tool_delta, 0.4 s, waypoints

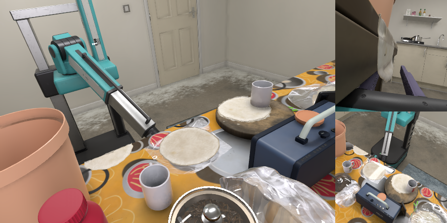R -312 587 596, -79 -12 -60, -60 0 80, 56. Camera 1246, -6 50 87, 99 12 0

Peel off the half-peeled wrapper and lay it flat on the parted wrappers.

R498504531
